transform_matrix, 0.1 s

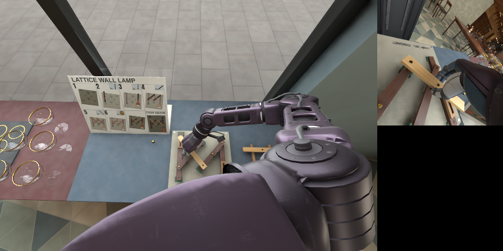R 296 -117 84, 0 0 -100, -29 96 0, 19, tips 13 24 105, 19 56 105, 5 55 105, -8 35 50, -18 34 46. Base. Head -22 63. Camera 110 -26 749, 42 -17 -89, -38 -92 0
matrix: -0.956 -0.294 -0.004 0.296 -0.294 0.956 -0.002 -0.117 0.005 -0.001 -1.000 0.084; gripper: 0.019; thumb: 0.013 0.024 0.105; index: 0.019 0.056 0.105; middle: 0.005 0.055 0.105; ring: -0.008 0.035 0.050; little: -0.018 0.034 0.046
base: 0.000 0.000 0.000
head: -0.390 1.098

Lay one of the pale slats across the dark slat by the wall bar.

matrix: -0.959 -0.282 0.001 0.298 -0.282 0.959 0.000 -0.113 -0.001 0.000 -1.000 0.074; gripper: 0.004; thumb: 0.014 0.029 0.104; index: 0.020 0.053 0.105; middle: 0.005 0.053 0.104
